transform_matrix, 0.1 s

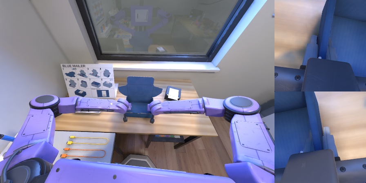R 510 -81 28, 49 1 -87, 3 -100 1, 14. L 503 128 30, 49 2 -87, 4 -100 0, 14. Base. Head 5 50. Camera 124 7 684, 64 6 -76, 9 -100 0
right matrix: 0.872 0.030 0.488 0.510 0.030 -1.000 0.008 -0.081 0.488 0.008 -0.873 0.028; gripper: 0.014
left matrix: 0.870 0.039 0.491 0.503 0.036 -0.999 0.015 0.128 0.491 0.004 -0.871 0.030; gripper: 0.014
base: 0.000 0.000 0.000
head: 0.088 0.871

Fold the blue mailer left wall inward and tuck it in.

right matrix: 0.866 0.031 0.498 0.511 0.032 -0.999 0.005 -0.082 0.498 0.012 -0.867 0.021; gripper: 0.012
left matrix: 0.864 0.042 0.501 0.504 0.036 -0.999 0.021 0.128 0.502 0.000 -0.865 0.013; gripper: 0.012
head: 0.087 0.873
